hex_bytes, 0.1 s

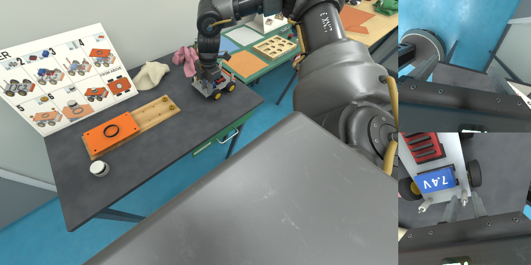R 34 480 540, 1 100 0, 60 0 -80, 30. L -558 363 21, 0 100 0, -65 0 76, 110. Base. Head -36 58. Camera 1325, 0 84 54, 100 0 0

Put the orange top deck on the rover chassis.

800800800800800800BAB800800800800800800000800800800800800
